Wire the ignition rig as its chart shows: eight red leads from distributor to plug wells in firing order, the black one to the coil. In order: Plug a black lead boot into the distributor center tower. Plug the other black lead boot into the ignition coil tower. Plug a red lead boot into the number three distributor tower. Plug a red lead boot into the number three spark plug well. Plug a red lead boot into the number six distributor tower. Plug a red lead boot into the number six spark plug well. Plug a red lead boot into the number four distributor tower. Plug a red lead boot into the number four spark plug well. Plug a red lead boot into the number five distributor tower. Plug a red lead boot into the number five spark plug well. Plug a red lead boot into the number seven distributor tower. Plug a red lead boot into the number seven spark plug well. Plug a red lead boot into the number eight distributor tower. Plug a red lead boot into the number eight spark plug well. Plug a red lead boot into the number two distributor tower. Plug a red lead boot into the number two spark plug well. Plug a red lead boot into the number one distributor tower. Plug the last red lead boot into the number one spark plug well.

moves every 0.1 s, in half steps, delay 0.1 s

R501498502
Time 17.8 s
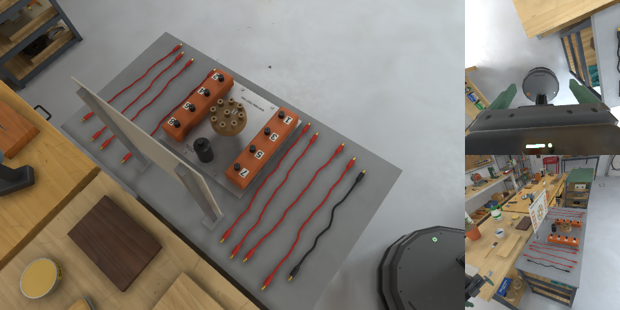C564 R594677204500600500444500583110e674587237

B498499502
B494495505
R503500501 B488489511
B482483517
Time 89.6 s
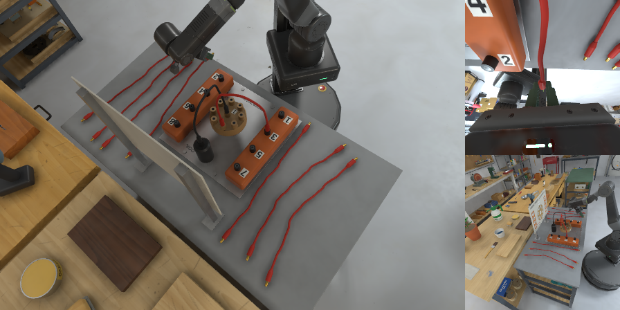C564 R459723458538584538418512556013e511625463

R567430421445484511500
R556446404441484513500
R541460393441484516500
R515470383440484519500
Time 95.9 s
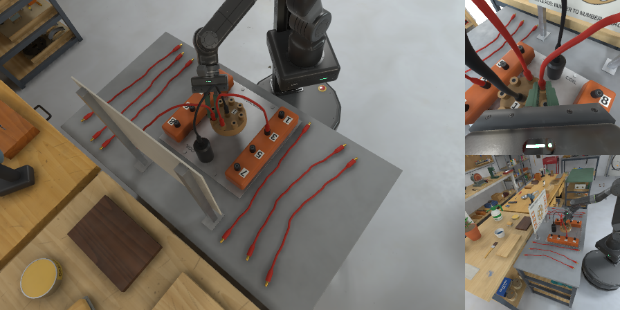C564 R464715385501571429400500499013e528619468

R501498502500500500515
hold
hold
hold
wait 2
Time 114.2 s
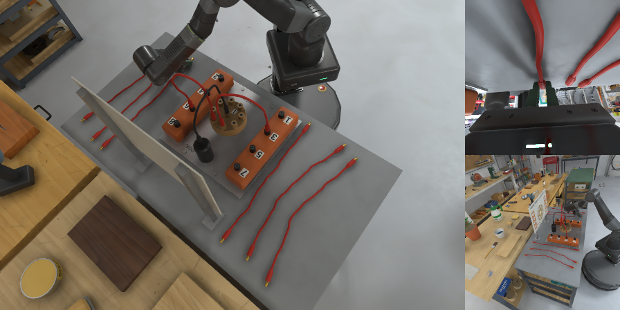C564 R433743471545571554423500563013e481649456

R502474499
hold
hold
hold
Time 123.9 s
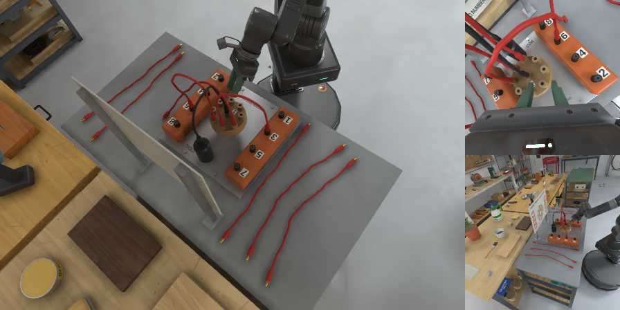C564 R475711409463588470480524595036e551613485

R402530562489540452500
R394532550487540453500
R391536538488538455500
R388536528488536457500
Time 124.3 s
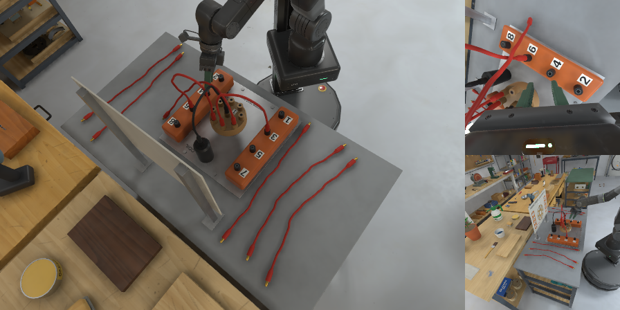C564 R456716419484594469514533593036e540615477

R388540513488534457500
R390542502489534459500
R390546495487532460500
R393546488486532461500
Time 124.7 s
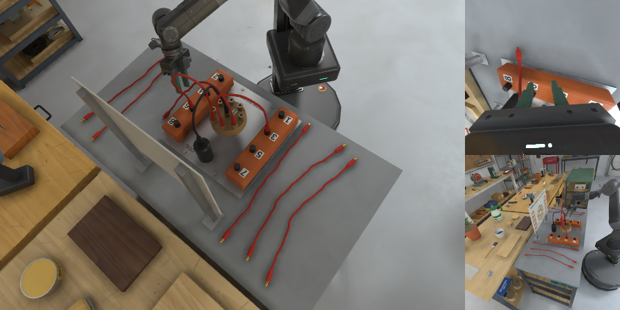C564 R429727420508592461551530581036e504628466

R399546487487530463500
R412542485487528467500
R433532487490520478500
R460520491493514486500
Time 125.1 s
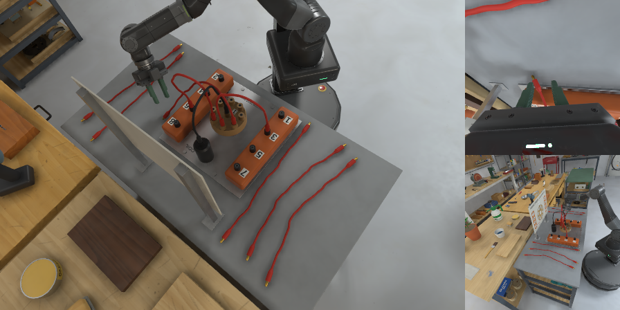C564 R411735418520585451571522567036e484643463

R483506497
hold
R502498499
hold
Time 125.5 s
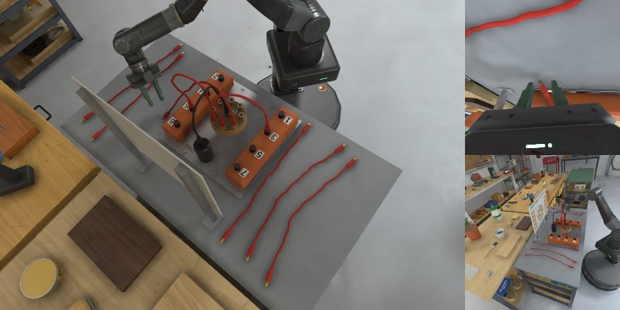C564 R407737417522583448574520564036e478649463

hold
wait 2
R502500496497488507500
R500500490495476513500
R500502483492464520500
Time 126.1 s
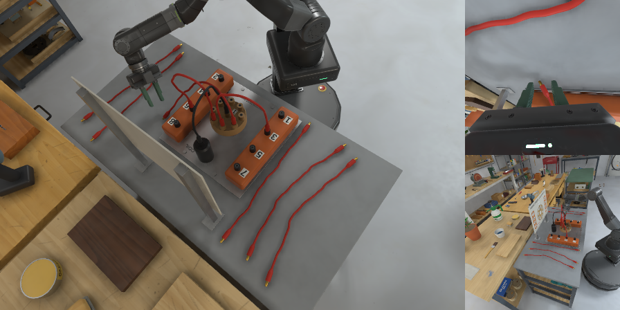C564 R407737416522583448570524568036e478649462

R500504478491456526500
R503506476489456527500
R510506476490460524500
R528510474494472516500
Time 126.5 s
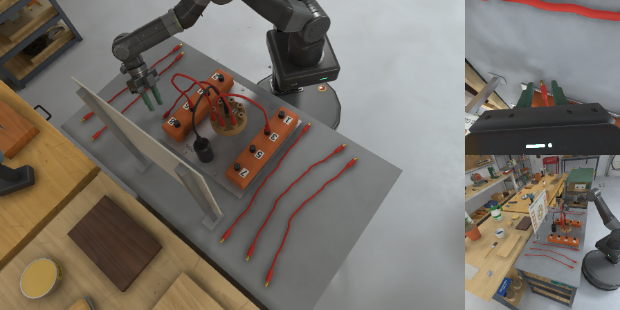C564 R407738412523583449544537581036e477651460

R543514471498486508500
R542512476
R531508486
R515504494
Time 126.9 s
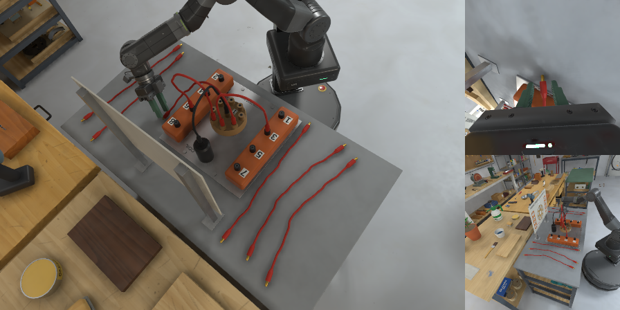C564 R415741406523584450530542585036e482648457

hold
hold
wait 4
R502498499500500500464
hold
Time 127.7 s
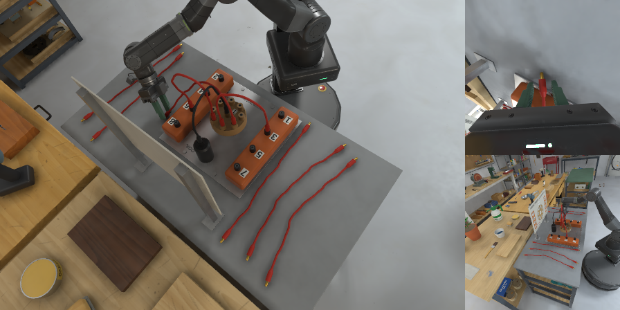C564 R416741406523584450530542585036e482647457

hold
hold
hold
hold
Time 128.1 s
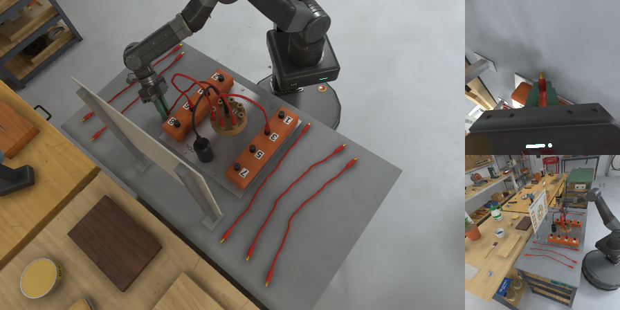C564 R416741406523584450530542585014e482648457

R503494501
R503486501
R501476502
R501466502
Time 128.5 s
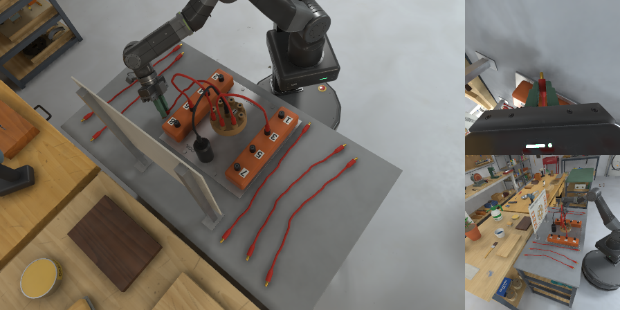C564 R416740406523584450530542585014e482647457

R503468501
hold
hold
R500500500
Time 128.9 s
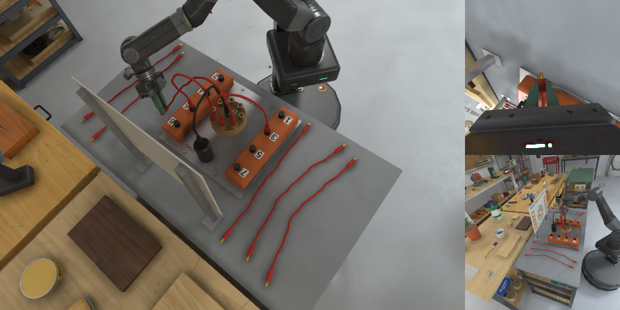C564 R416735406523584450530542585014e484645458

hold
hold
hold
R513486508500506493500
R527470515499512484500
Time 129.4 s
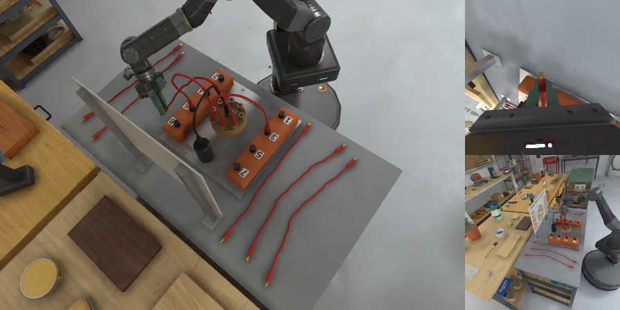C564 R417734406524583450532542585014e484645458

R551452528497520471500
R574438537497526461500
R591430542496530452500
R602432540494534448500
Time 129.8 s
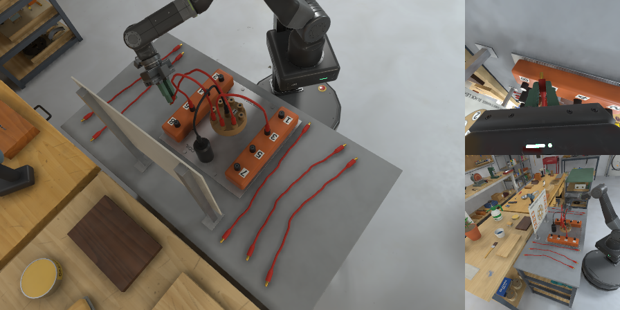C564 R428724412533576444554534577014e489639463

R606446532494536448500
R603462524494534448500
R585484515496528455500
R561504507498522465500
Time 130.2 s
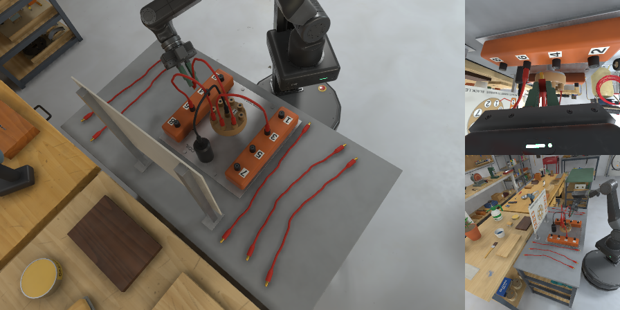C564 R451714419543557430582509557014e503627474

R536514502500514478500
R517514500500508490500
R507510500
hold
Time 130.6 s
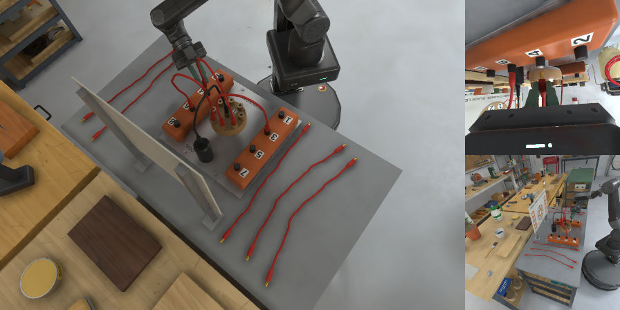C564 R456717419543553427586500551014e503627475

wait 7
R502500499
hold
hold
hold
R502504499
R502510499
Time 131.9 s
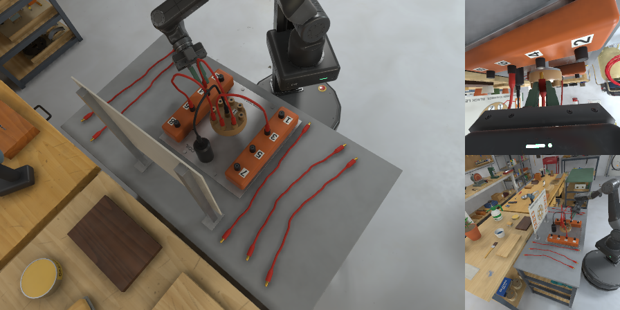C564 R456717419543553427586500551014e503627474

R502512499
R502512499
R503514501
R503512501
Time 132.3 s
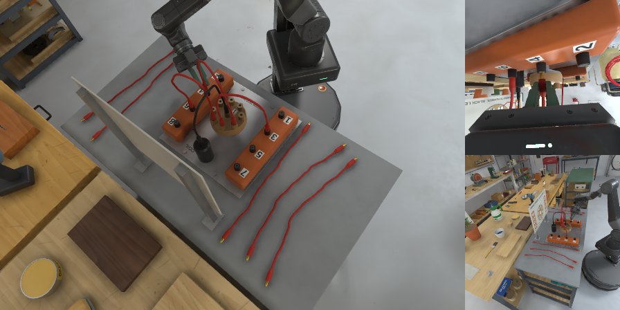C564 R456720419543553427586500551014e502628474

R502510499500500500500
hold
hold
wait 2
R502508499
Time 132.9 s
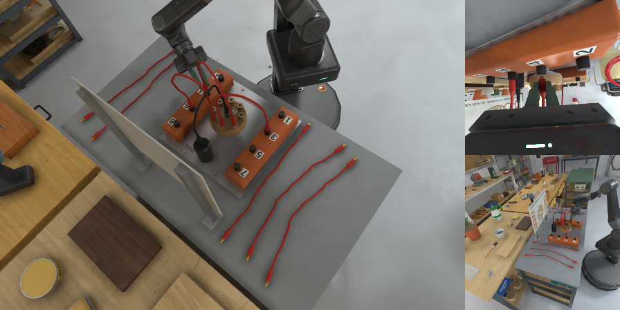C564 R456721419544552427586500551014e500629474

R502514499
R502518499
R502522499
hold
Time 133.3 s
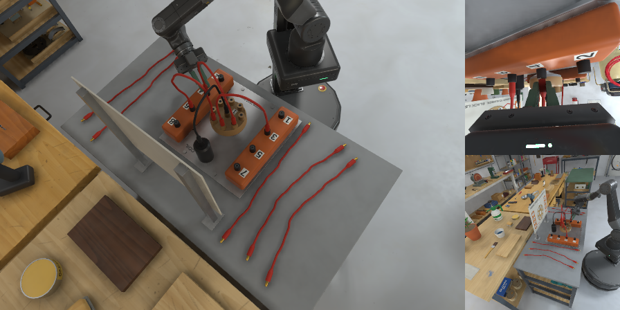C564 R456723419544552426586500551014e499629474

hold
hold
R503514498
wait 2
R503506498
R503498498
hold
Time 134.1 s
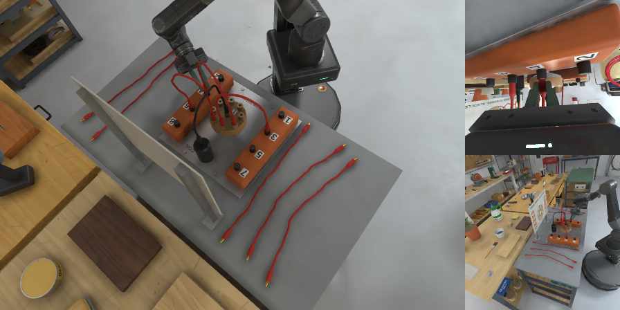C564 R456723419544552426586500551014e499629473

R502496499
hold
hold
hold
R503498501500500500500
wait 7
R503498501500500500515
hold
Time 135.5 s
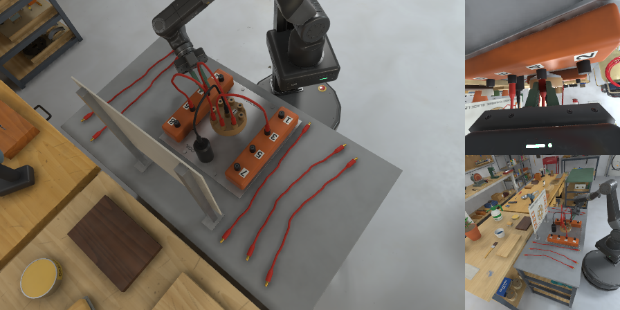C564 R456723419543553427586500551014e500629473

hold
hold
R500500500
R497496507
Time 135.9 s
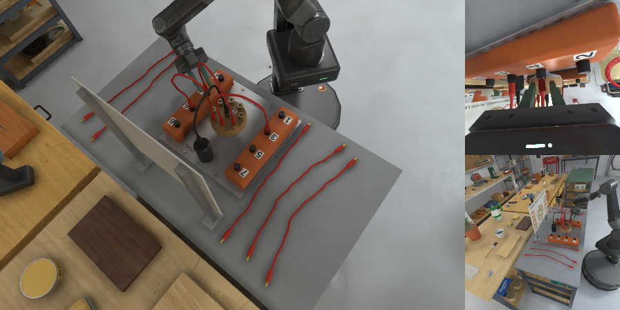C564 R456723419543553427586500551029e500629473

R492490517
R493484532499498503500
R498480543501492509493
R521478549504482519500
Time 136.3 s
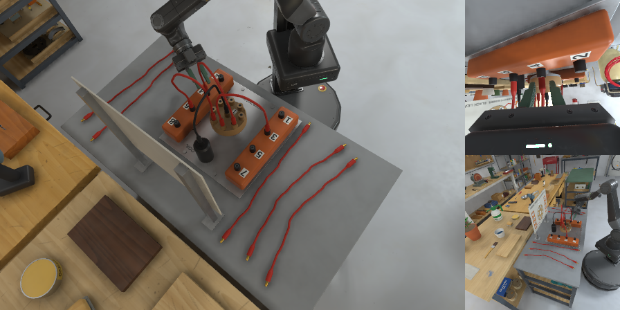C564 R454721423543553427586500551029e500628475

R552480544507472529500
R585484529510462537500
R607488512511454538500
R618492492511452538500
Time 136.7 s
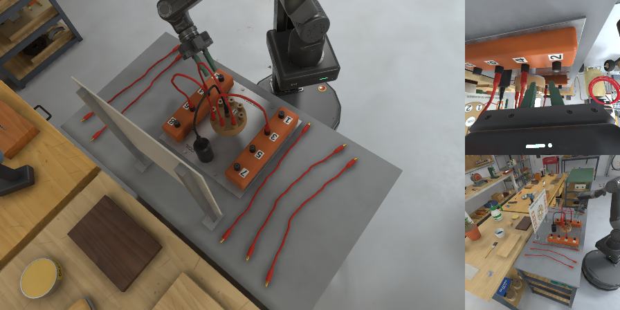C564 R464717432545565438573514567022e512622478

R618496475510450537500
R616498460513448533500
R609498450514446531500
R603500442514444531500
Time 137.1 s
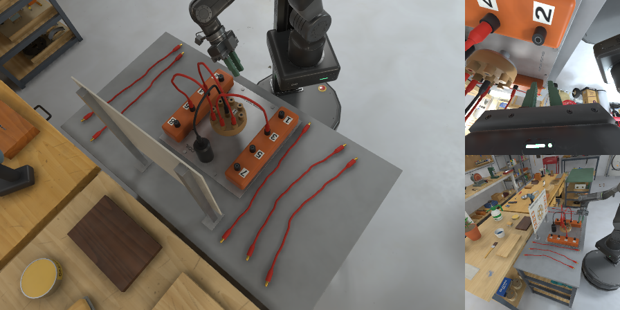C564 R489716427543581461538523590022e535615479

R600502437515444529500
R596502432515446529500
R593502430515446529500
R591504428513446530500
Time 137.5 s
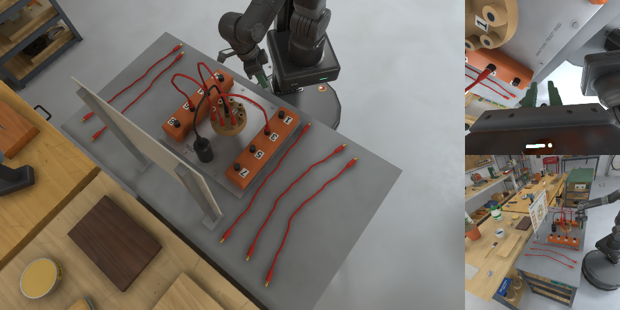C564 R513717412532594491488514598022e548614477

R588508426513446530500
R586508427513448530500
R584510428513448530500
R579516434513448533500
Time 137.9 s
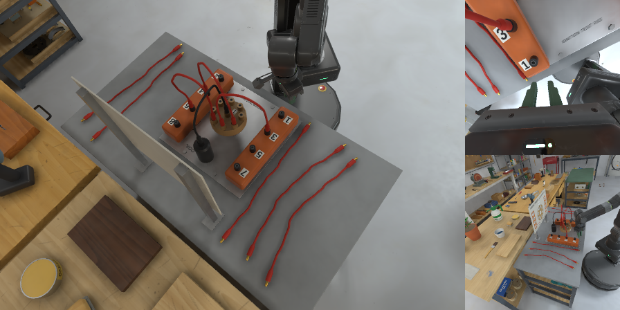C564 R529718398512599508453499588022e551615470

R567524442511452531500
R548536457510460525500
R530544473508470519500
R512542489503484512500
